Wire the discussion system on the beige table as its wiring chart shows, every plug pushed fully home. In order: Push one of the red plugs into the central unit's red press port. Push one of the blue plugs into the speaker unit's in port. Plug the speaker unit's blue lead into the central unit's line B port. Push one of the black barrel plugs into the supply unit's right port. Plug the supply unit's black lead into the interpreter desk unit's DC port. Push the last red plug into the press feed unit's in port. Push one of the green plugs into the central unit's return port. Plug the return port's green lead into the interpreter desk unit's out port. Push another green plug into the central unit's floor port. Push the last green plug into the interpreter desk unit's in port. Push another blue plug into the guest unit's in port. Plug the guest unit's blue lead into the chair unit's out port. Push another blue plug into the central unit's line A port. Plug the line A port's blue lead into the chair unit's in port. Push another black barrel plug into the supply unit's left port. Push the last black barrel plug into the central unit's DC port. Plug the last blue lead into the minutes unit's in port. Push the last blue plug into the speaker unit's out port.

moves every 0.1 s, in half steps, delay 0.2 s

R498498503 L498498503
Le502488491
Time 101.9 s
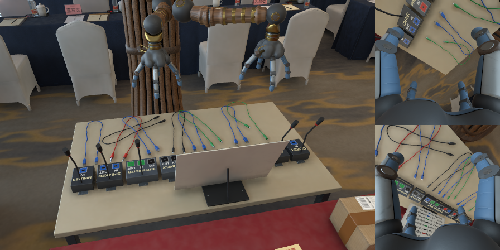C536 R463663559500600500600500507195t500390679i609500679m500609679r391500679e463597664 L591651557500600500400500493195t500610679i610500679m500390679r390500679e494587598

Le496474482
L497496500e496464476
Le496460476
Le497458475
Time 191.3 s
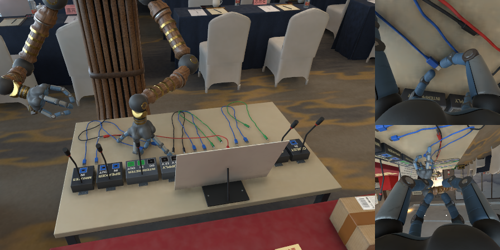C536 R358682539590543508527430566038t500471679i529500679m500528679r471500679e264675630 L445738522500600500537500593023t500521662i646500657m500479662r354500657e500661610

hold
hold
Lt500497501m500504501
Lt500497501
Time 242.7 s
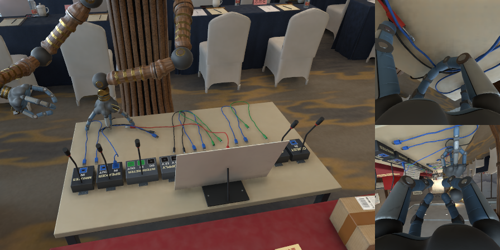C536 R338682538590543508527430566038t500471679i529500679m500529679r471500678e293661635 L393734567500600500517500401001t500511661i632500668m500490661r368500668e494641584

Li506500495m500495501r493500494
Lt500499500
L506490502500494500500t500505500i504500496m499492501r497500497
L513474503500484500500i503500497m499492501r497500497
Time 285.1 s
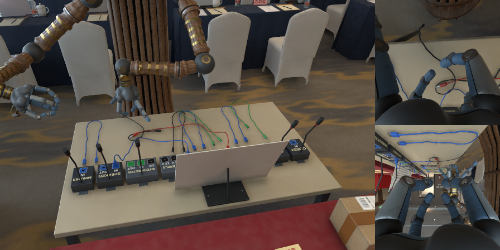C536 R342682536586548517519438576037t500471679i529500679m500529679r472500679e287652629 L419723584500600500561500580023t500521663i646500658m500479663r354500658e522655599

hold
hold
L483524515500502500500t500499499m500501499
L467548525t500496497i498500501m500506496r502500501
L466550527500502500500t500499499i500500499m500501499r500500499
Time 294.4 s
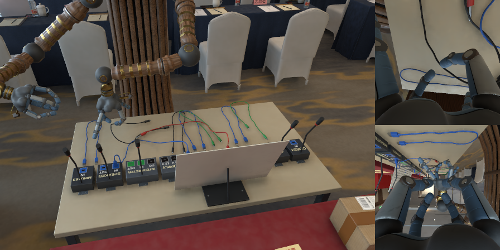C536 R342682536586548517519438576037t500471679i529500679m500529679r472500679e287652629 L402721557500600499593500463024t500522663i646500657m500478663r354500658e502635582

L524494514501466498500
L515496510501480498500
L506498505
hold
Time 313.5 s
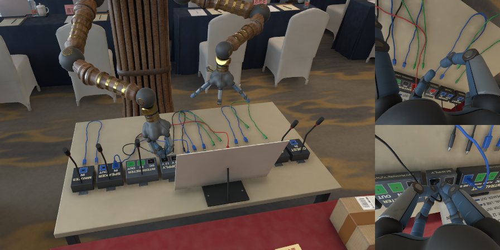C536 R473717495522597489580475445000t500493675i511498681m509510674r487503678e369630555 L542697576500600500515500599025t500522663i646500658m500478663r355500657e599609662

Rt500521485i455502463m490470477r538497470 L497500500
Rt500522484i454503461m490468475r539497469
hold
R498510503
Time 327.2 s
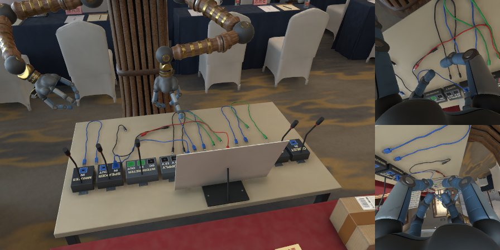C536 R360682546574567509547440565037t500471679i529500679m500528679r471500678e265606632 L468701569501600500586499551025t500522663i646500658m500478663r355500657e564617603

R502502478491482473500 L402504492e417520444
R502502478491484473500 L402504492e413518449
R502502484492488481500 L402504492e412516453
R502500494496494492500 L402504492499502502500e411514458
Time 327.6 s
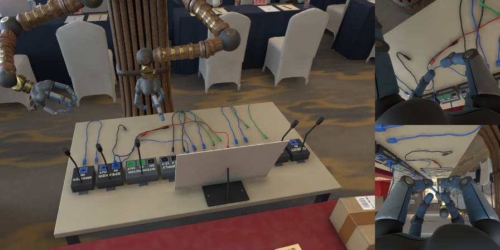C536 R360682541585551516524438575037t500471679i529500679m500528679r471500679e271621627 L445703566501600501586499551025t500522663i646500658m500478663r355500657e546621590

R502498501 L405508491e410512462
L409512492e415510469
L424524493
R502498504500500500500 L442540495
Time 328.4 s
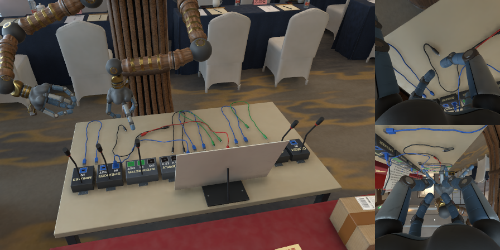C536 R360682540586548517519438576037t500471679i529500679m500528679r471500679e272624626 L414716563501600501587498550025t500522663i646500658m500478663r355500657e516628581

hold
hold
hold
L502500501
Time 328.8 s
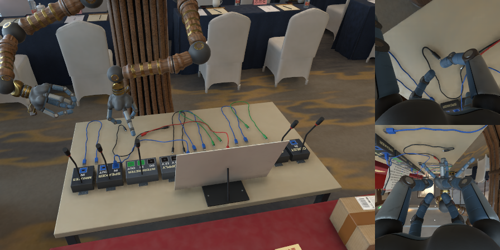C536 R360682540586548517519438576037t500471679i529500679m500528679r471500679e272624626 L414723563501600500587499550025t500522663i646500658m500478663r355500657e515633583

R502498501
R503496500
L503498502
hold
hold
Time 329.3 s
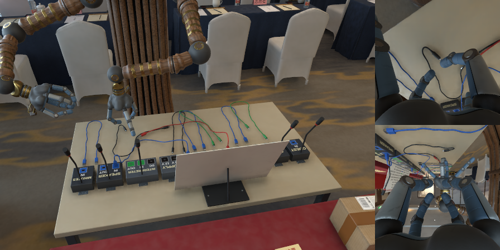C536 R361682540586548517519438576037t500471679i529500679m500528679r471500679e272624626 L414723563500600500587500550025t500522663i646500658m500478663r355500657e515633583

hold
L500526503500498500500
L502552504500494500500
L502556507500494500500
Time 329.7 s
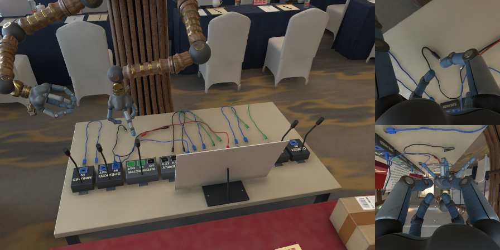C536 R361682540586548517519438576037t500471679i529500679m500528679r471500679e272624626 L414723563500600500587500550025t500522663i646500658m500478663r355500657e515633583

L502546504499496502500e491518508
L502538504
L502528504
L502514504
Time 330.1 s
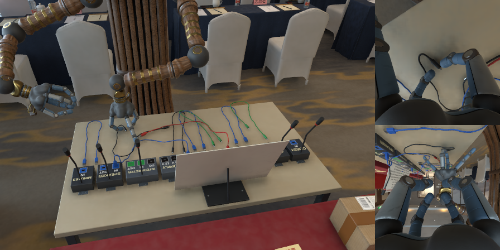C536 R361682540586548517519438576037t500471679i529500679m500528679r471500679e272623626 L415736563500600500585500553025t500522663i646500658m500478663r354500657e513639586

hold
Lt500496500m500504500
hold
Lt500496501m500504501
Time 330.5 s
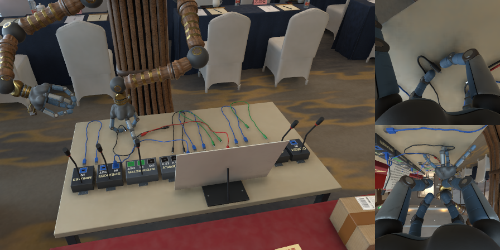C536 R361682540586548517519438576037t500471679i529500679m500528679r471500679e272624626 L415738563500600500585500553024t500522662i646500658m500478662r354500657e513640586

Lt500496501m500504501
Lt500496501m500504501
Lt500496501m500504501
Lt500501501m500501501
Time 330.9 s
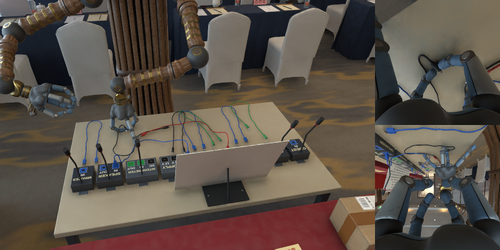C536 R361682540586548517519438576037t500471679i529500679m500528679r471500679e272624626 L415738563500600500585500553012t500515662i646500658m500484662r354500657e513640586

Lt500494496i498500502m500509494r502500502
Lt500487490i495500505m500519485r505500504
L502504504t500483486i491500507m500525478r508500506
L502494504i491500507m500524479r508500506
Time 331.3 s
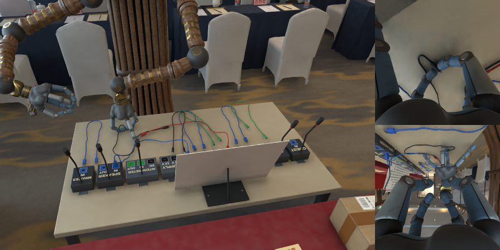C536 R361682540586548517519438576037t500471679i529500679m500528679r471500679e272624626 L415738563500600500585500553006t500512662i644500660m500487662r355500658e513640586

L502476504i492500506
L502456501i492500506r508500506
L502440501i492500505r508500505
L504430501498500499500i492500505r508500505e507468485
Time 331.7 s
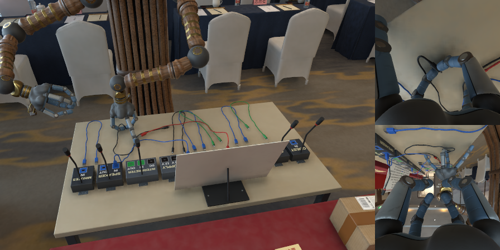C536 R361682540586548517519438576037t500471679i529500679m500528679r471500679e272624626 L415733563500600500585500553004t500512661i634500668m499488661r363500664e514638585

L512426501i492500505r507500505e511460483
L520430498491500493500i492500505r506500504e509458482
L531442496480500487500r506500504e505456481
L539452495474500482500r507500504
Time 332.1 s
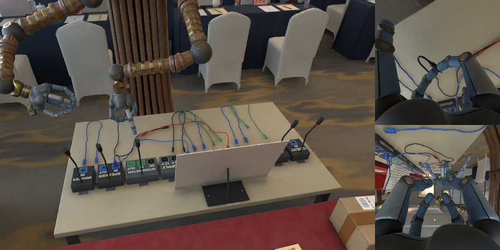C536 R361682540586548517519438576037t500471679i529500679m500528679r471500679e272624626 L417718563502600496585500553004t500512661i624500674m499488661r372500670e517630582

L545458495471500479500r507500504
L541462497469500478500r507500504
L532462498469500478500r506500503
L523460500469500478500
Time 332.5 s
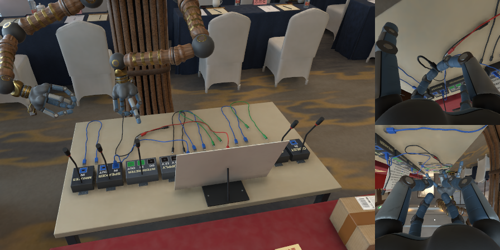C536 R361682540586548517519438576037t500471679i529500679m500528679r471500679e272624626 L427708561516595474585500553004t500512661i621500676m499488661r380500675e518621579

L512458501469498478500e444456474
L503462505471500479500e427442470
L501464506471500479500e417438473
L500468503475496490500e436444480
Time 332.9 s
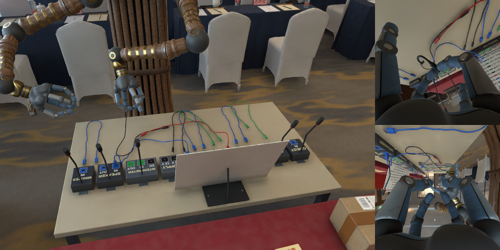C536 R361682540586548517519438576037t500471679i529500679m500528679r471500679e272624626 L430700560528585456584500554004t500512661i621500676m499488661r384500676e511615575

L503476502485492509500e486462492
R503498502 L506486502496488525500e534486502
L510494500501486531500
L510498500502486532500
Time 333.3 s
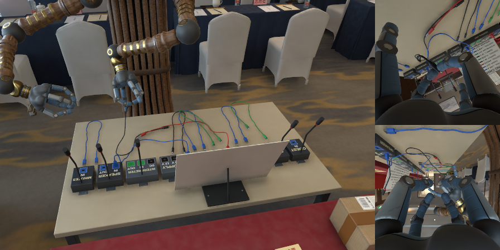C536 R360682540586548517519438576037t500471679i529500679m500528679r471500679e272624626 L430693560529578445581511558004t500512661i621500676m499488661r384500676e504603571

L507498501504486534500
L506498499504484534500
L507498501505484532500e567522525
L508498499506486531500
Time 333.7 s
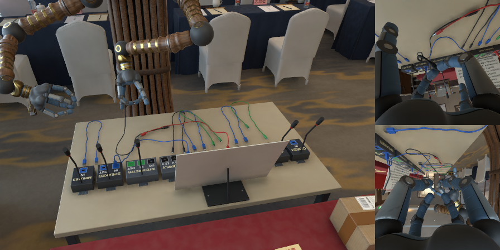C536 R361682540586548517519438576037t500471679i529500679m500528679r471500679e272624626 L431693559514585450568528567004t500512661i621500676m499488661r384500676e520608575

L507498501506484531500e570538535
L509498502508484532500e568552543
L510498500508484532500
L508498499509484530500
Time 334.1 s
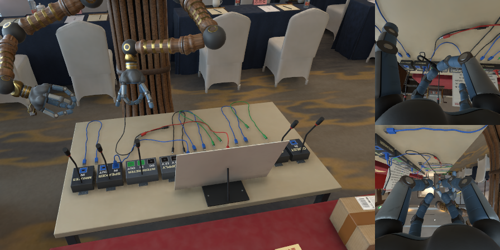C536 R361682540586548517519438576037t500471679i529500679m500528679r471500679e272624626 L432694559502589455554537576004t500512661i621500676m499488661r384500676e531613580

L507498501510484529500
L507500501512482530500
L508500499513482528500
R521500506500500497500 L510498497515484527500
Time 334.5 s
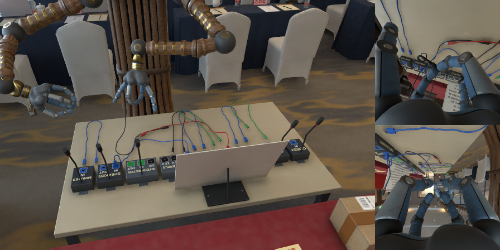C536 R361682540586548517519438576037t500471679i529500679m500528679r471500679e272624626 L433693559487591462534540585004t500512661i621500676m499488661r384500676e545622590

R552504515502500491500e514526496 L508498499516484528500e540530547
R575506521504500485500e519538495 L507500501516482528500
R581506523504500482500e522546497 L508500499517482526500
R580506525504500482500e524550499 L508500499519484525500
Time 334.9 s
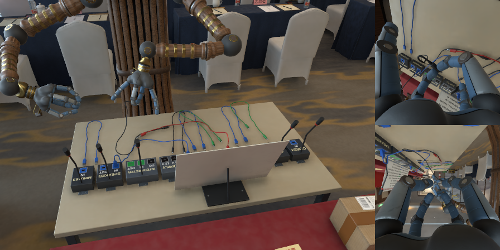C536 R368683542588544518516436575037t500471679i529500679m500528679r471500679e273626626 L434693558472591470514535593004t500512661i621500676m499488661r384500676e554630601

R579506522502500484500e527550498 L507498501519484525500
R578506521502500484500e530550498 L507498501519484525500
R578506524502500484500e530550498 L507500501521484525500
R580508525502500484500e532552498 L508500499523484523500
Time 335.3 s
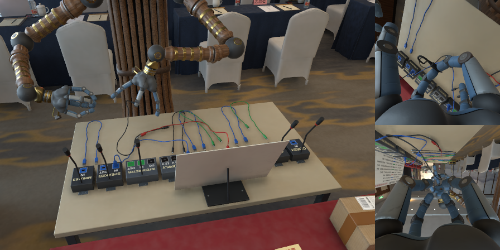C536 R388684547593530519506433574037t500471679i529500679m500528679r471500679e280639626 L435693558456588480493520598004t500512661i621500676m499488661r384500676e561639613

R579508522504502482500e537552499 L508498499524484521500
R578506521504502482500e538552500 L506498499519488518500
R579506522502500484500e541552499
R562504518501500488500e532540498 L502500501
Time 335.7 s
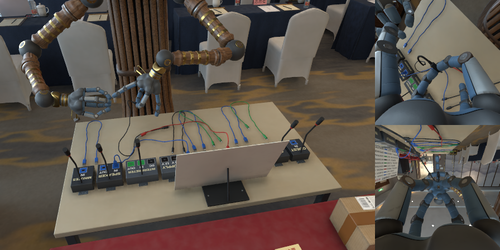C536 R406686551597517520498430572037t500471679i529500679m500528679r471500679e287650626 L435693558445582488480501598004t500512661i621500676m499488661r384500676e563645621

R528500510
hold
hold
hold
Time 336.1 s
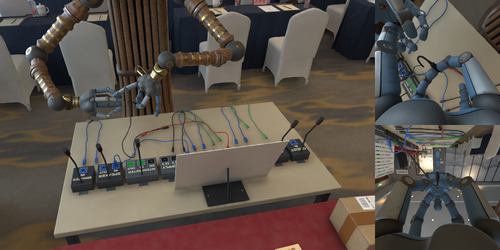C536 R414686553597512520494430571037t500471679i529500679m500528679r471500679e291655626 L435693558444582489480500598004t500512661i621500676m499488661r384500676e563646621

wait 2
L503500502
hold
L503500502
hold
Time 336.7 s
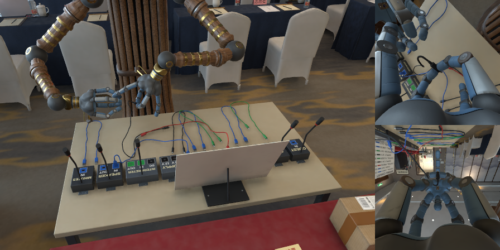C536 R414686553597512520494430571037t500471679i529500679m500528679r471500679e291655626 L436693558444582489480500598004t500512661i621500676m499488661r384500676e563646621

hold
R527514508
R548526513 Lt500484487m501525478
R557524515e527520485
R551514512e521512483
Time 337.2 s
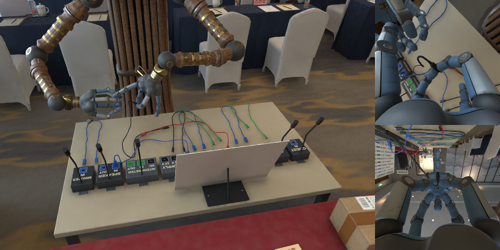C536 R417688554597512520494430571037t500471679i529500679m500528679r471500679e294658626 L436694558444582489480500598004t500512661i621500676m499488661r384500676e563646621

R546504513e517510485
R540496514e513508487
R535494510r501500500e510504487
R528494510e510504487
